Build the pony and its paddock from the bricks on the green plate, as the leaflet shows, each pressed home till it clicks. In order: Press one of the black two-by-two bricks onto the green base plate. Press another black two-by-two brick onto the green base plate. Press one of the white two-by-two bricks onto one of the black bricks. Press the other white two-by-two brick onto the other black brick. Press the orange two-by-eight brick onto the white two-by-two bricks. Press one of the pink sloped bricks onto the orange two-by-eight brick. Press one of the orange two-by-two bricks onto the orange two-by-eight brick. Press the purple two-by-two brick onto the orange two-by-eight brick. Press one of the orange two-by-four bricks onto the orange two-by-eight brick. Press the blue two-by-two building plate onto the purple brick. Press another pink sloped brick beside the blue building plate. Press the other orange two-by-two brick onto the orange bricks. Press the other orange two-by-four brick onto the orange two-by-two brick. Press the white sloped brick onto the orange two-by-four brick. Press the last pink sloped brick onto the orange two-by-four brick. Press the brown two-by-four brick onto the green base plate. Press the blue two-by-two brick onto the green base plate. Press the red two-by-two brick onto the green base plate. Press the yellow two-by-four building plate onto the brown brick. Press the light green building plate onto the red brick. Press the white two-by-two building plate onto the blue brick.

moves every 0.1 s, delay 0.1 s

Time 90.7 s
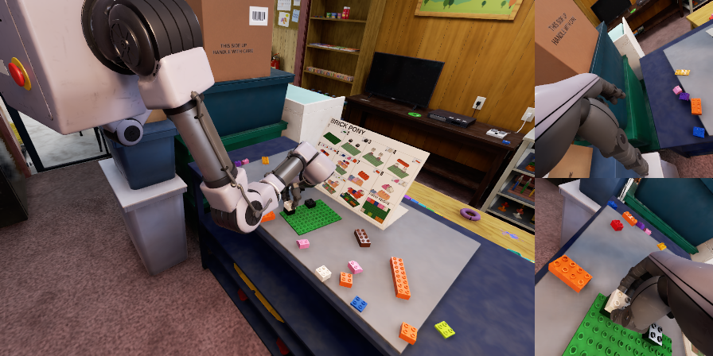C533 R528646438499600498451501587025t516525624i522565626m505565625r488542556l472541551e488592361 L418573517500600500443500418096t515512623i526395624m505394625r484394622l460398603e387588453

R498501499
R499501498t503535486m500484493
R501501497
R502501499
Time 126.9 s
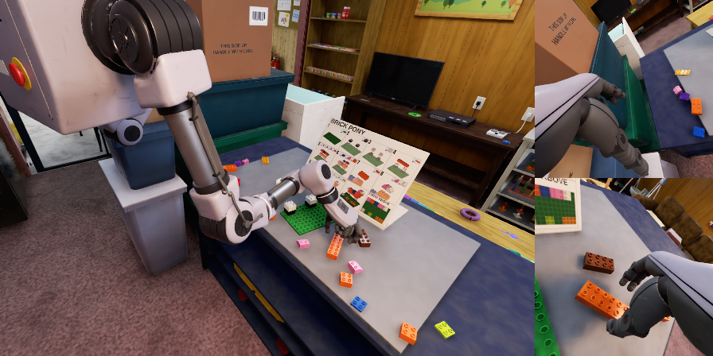C533 R565646400500600500589500454058t515510625i524583625m505583625r489540566l473538559e483594355 L418573517500600500443500418096t515512623i526395624m505394625r484394622l460398603e387588453

R499514501i499495500
R500514501501500499500t500504500i500495500m500495500
R500512500t500504500i500495500m500495500
R500508499t500504500i500496500m500495500
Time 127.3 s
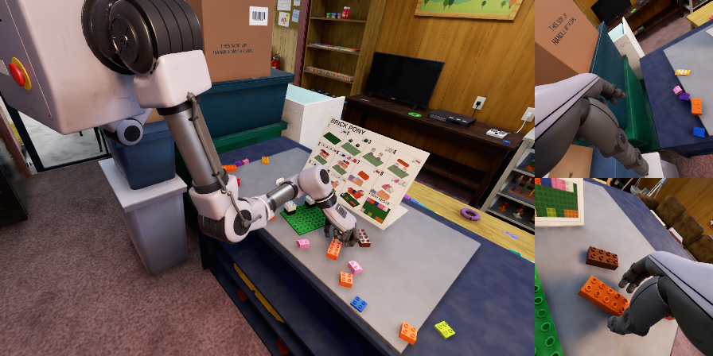C533 R565651400500600500589500454048t515515625i523578625m505578625r489540566l473538559e482594356 L418573517500600500443500418096t515512623i526395624m505394625r484394622l460398603e387588453

R501504500t500504500i500496500m500496500
Rt500504500i500496500m500496500
R500500500t500505500i500496500m500496500
Rt500505500i500496500m500496500
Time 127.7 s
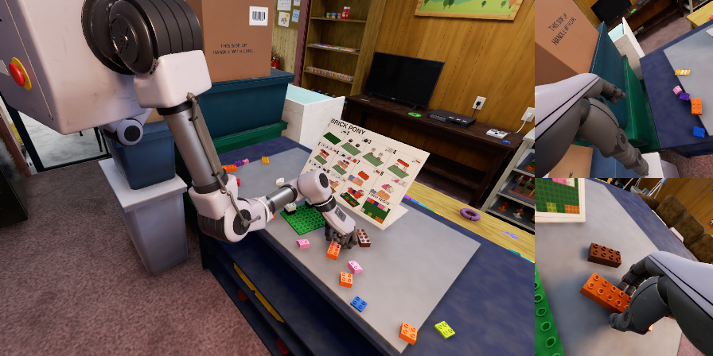C533 R565653400500600500589500454038t515519625i523572625m505572625r489540566l473538559e482594356 L418573517500600500443500418096t515512623i526395624m505394625r484394622l460398603e387588453

Rt500505500i500496500m500496500
Rt500505499i500496500m500496500
Rt500500499i500499500m500498500
Rt501513497i500495499m500495498r500500499l500500499
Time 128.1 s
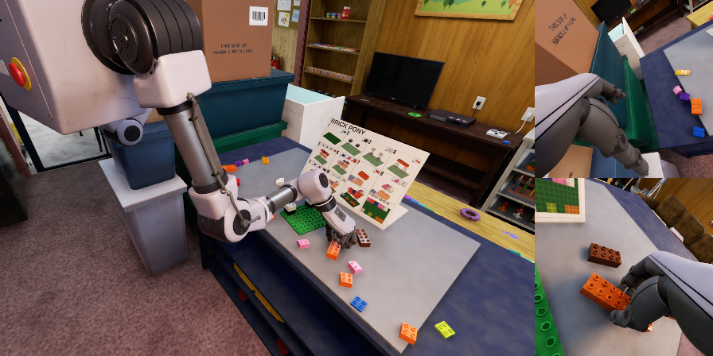C533 R565653400500600501589500454029t515524625i522568625m505568625r489540566l473538559e482594356 L418573517500600500443500418096t515512623i526395624m505394625r484394622l460398603e387588453

Rt502527492i499488497m500489496r500500497l500500497
Rt504537486i499483494m500484493
Rt504534486r500500497l500500498
Rt504535486i498481494m500482493r500500497l500500498
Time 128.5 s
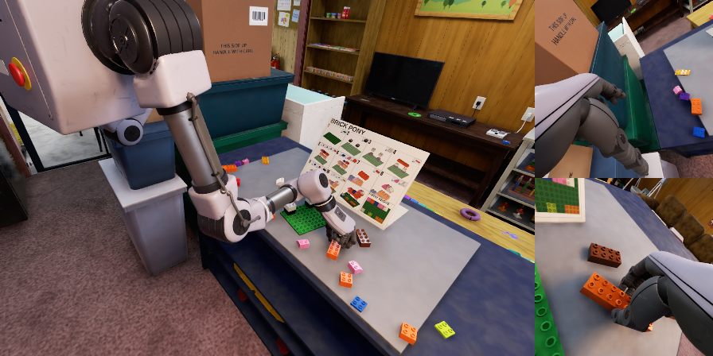C533 R565653400500600501589500454026t515527624i522568625m505568625r489540564l473538557e482594356 L418573517500600500443500418096t515512623i526395624m505394625r484394622l460398603e387588453

R500499500r500500497l500500498
R499493501500501500500r500500497l500500498
R498487504500502500500
R493483513500505500500r500501497l500501498
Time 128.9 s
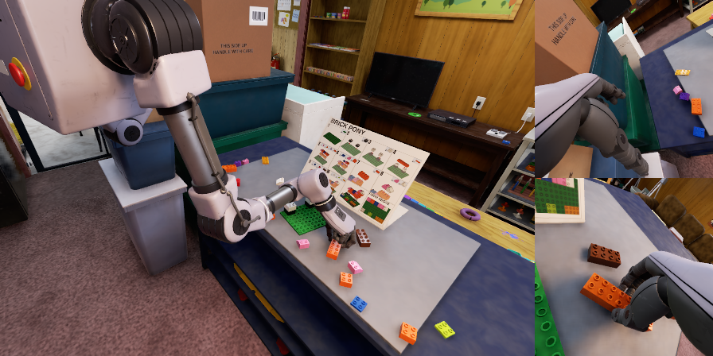C533 R564652400500600501589500454025t514527624i522567625m505567625r489540560l473538554e482594356 L418573517500600500443500418096t515512623i526395624m505394625r484394622l460398603e387588453

R487481524500509500500
R481483536500514501500
R477486545499517501500m500482492r500501499l500501498
R475488549499518501500
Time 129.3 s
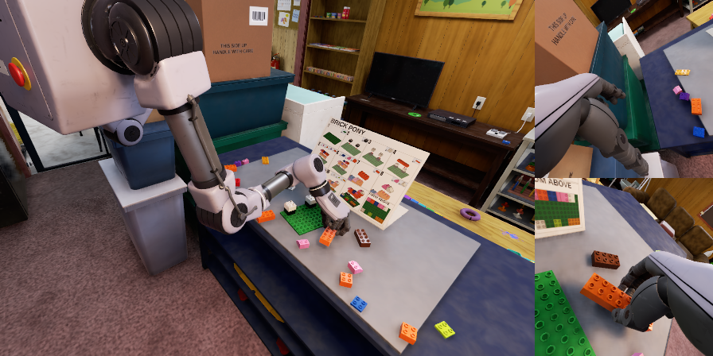C533 R559645409500600501582500443025t514527624i522567625m505567625r488541557l473539553e479594366 L418573517500600500443500418096t515512623i526395624m505394625r484394622l460398603e387588453

R474488548500519500500
R475487547500519500500t505535485r500502499l500501500
R475488547500518500500
R479491540500515501500
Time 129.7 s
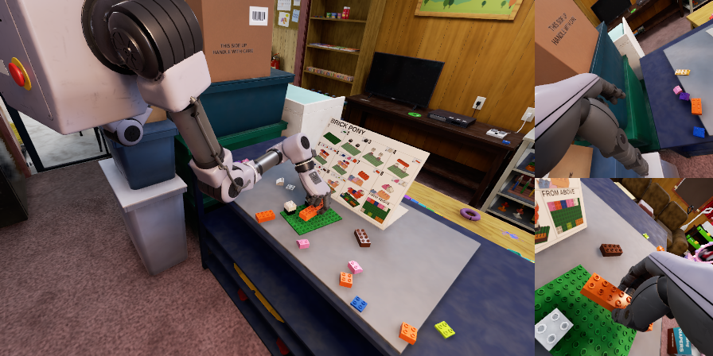C533 R548639429500600500564500423025t514527624i522567625m505567625r488542556l472540551e476590389 L418573517500600500443500418096t515512623i526395624m505394625r484394622l460398603e387588453

R484495530500512501500
R490501519500508501500
R494506510500504500500
R498506502
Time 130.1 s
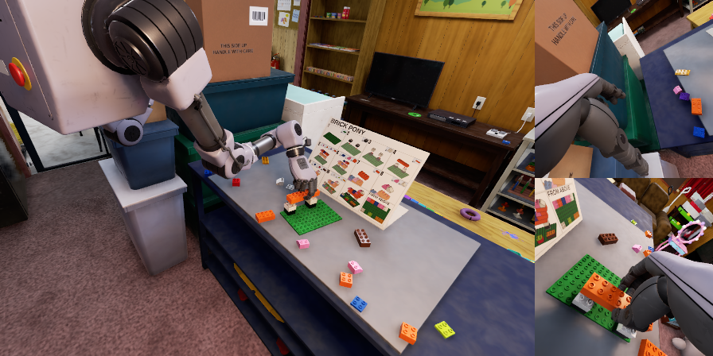C533 R541637443500600500549500413025t515527624i522567625m505567625r488543556l472540551e475583403 L418573517500600500443500418096t515512623i526395624m505394625r484394622l460398603e387588453

hold
hold
hold
R501504501
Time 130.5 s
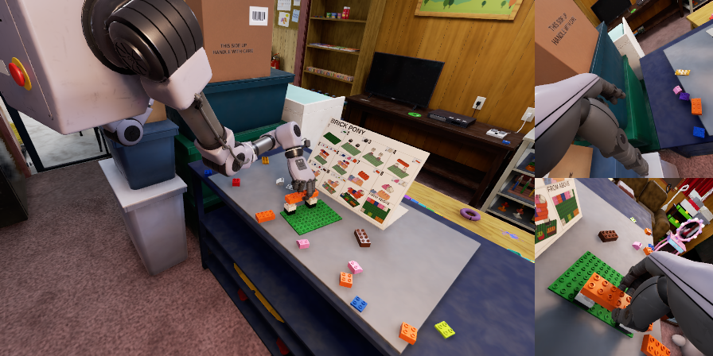C533 R540639443500600500548500412025t515527624i522567625m505567625r488543556l472540551e476582404 L418573517500600500443500418096t515512623i526395624m505394625r484394622l460398603e387588453

R501506502499500500500
R501506501
R500504500
R500503500
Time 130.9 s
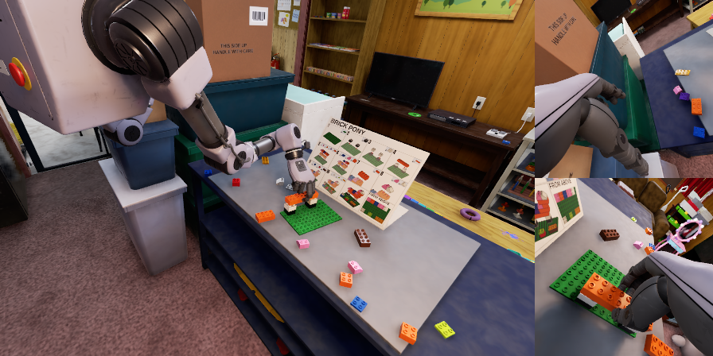C533 R540641444500600499548499412025t515527624i522567625m505567625r488543556l472540551e476581405 L418573517500600500443500418096t515512623i526395624m505394625r484394622l460398603e387588453

R500501501
R499501500
R498502499t506534486
R499502498500499500500
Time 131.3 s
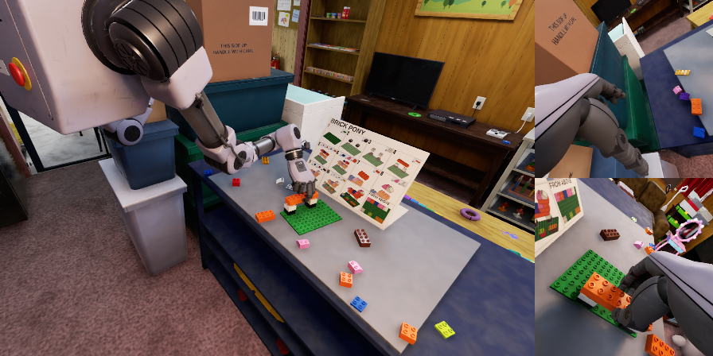C533 R540641444500600499548499412025t515527624i522567625m505567625r488543556l472540551e476581405 L418573517500600500443500418096t515512623i526395624m505394625r484394622l460398603e387588453

R500502498500498500500
R501502499500501500500
R501501501500504500500
R500502501500501500500
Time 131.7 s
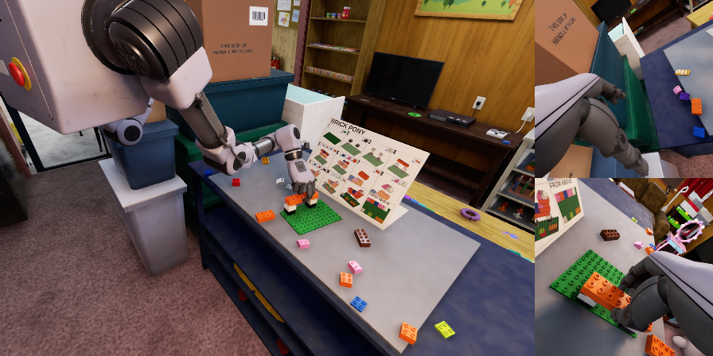C533 R540641444500600499547499412025t516527624i522567625m505567625r488543556l472540551e476582405 L418573517500600500443500418096t515512623i526395624m505394625r484394622l460398603e387588453

R498502500500498500500
R498502498
R499502498500501500500
R499504498
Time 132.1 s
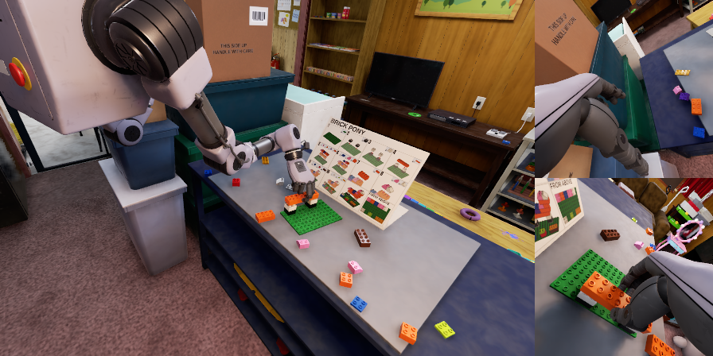C533 R540641444501600499548499412025t517527624i522567625m505567625r488543556l472540551e476582405 L418573517500600500443500418096t515512623i526395624m505394625r484394622l460398603e387588453

R499507498
R498509498
R497511498t503535486m500484493
hold
